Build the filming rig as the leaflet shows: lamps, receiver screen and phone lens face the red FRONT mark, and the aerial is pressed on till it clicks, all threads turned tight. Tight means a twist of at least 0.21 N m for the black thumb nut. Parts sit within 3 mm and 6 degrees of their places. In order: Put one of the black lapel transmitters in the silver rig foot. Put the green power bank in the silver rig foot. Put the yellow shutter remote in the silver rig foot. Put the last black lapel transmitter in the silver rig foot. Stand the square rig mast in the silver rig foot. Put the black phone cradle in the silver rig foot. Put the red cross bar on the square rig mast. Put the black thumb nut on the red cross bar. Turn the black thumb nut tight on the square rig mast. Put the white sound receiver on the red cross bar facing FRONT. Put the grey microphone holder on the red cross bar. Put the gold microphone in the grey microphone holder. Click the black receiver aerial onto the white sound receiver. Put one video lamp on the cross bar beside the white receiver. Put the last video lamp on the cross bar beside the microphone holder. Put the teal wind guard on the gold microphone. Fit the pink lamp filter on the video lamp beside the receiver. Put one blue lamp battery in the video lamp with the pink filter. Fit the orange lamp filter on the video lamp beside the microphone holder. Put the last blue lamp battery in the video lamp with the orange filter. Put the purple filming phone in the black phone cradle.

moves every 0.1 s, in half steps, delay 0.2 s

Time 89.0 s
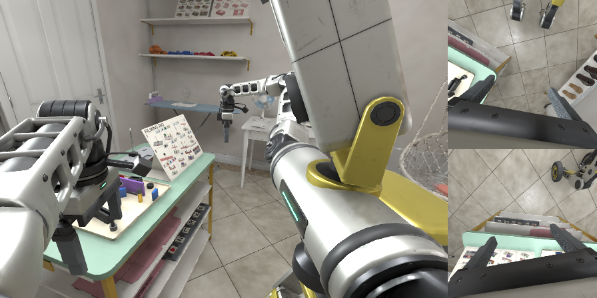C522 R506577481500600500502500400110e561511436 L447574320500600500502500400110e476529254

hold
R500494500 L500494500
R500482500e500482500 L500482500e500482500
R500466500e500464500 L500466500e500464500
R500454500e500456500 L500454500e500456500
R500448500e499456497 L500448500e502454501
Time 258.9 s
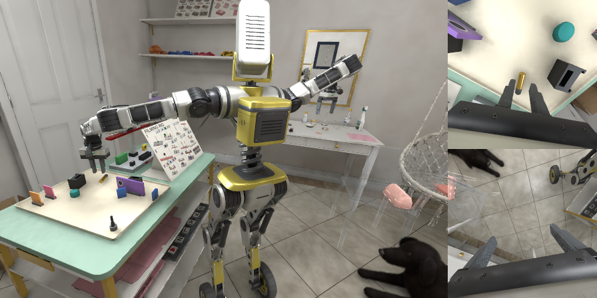C522 R660558562500600500409500459110e640490494 L353624469498600504400499492030e405546422

L500474500498500499500
L499460497492500498500
L500452493483500497508
L502462489473500495500
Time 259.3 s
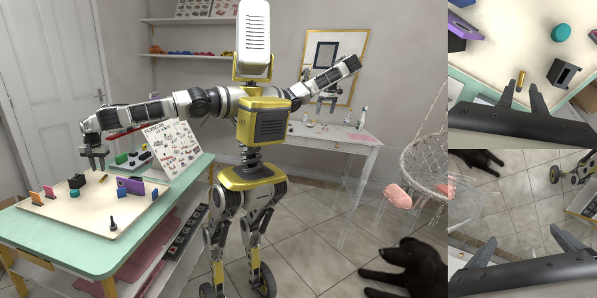C522 R660558562500600500409500459110e640490494 L353620469499600502400499492030e405544422

L502480489468502495500
L501506494476500497500
L502526497487500499500
L502526497
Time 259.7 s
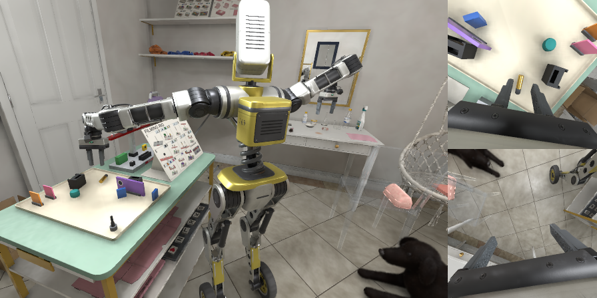C522 R660558562500600500409500459110e640490494 L353613467502599483400500492038e404546427

L498514499
L498506499
L500502500
hold
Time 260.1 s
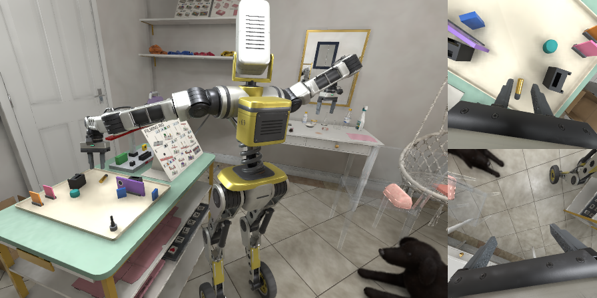C522 R660558562500600500409500459110e640490494 L353618466502598479400500492038e404549430

hold
L501492503
L499486506503500499500
L498496515509498501500
L499516525517498503500
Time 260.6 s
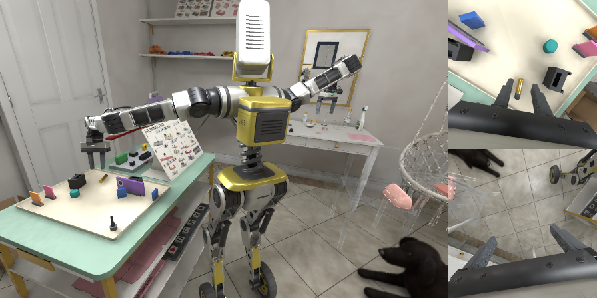C522 R660558562500600500409500459110e640490494 L353617466502598479400500492038e404549430

L500538532522498501500
L497550533522498501500
L499550522515498502500
L499542509
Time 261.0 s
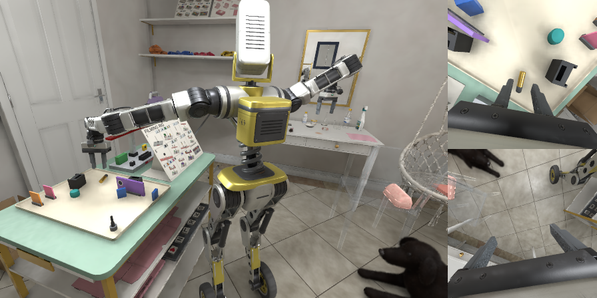C522 R660558562500600500409500459110e640490494 L353620471501600491400500491038e405550430

L499524502502500501500
L499510502
hold
hold
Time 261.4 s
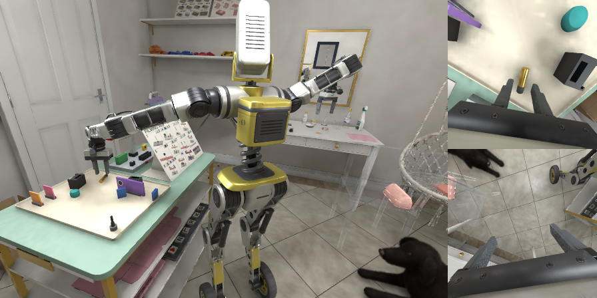C522 R660558562500600500409500459110e640490494 L353629474501600498400500490038e406554432

hold
L500510500
L500522500
L500534500
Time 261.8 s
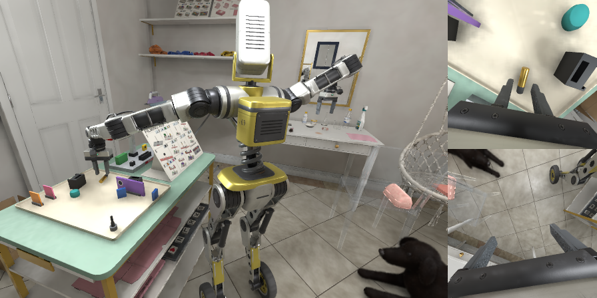C522 R660558562500600500409500459110e640490494 L352630474500600498400500490038e406554432

L501540503
L500528500
L500514500
hold
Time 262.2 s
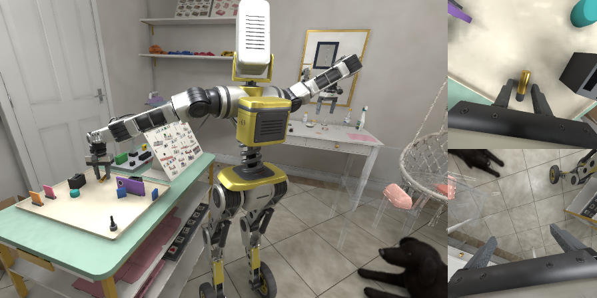C522 R660558562500600500409500459110e640490494 L353637475501600498400501491038e407558435

hold
L500500500500500500462
hold
hold
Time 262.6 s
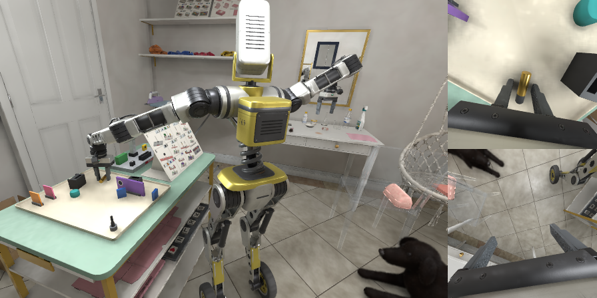C522 R660558562500600500409500459110e640490494 L353638475500600498400500490038e407558436

hold
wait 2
L500488500
L499474497500502500500
L497460485500512500500
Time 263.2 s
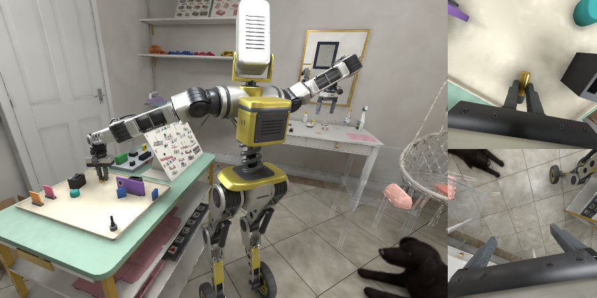C522 R660558562500600500409500459110e640490494 L353638475500600498400500490017e407558436

L497454473501524498500
L496468451501542498500
L495490437500554500500
L494504439500552500500
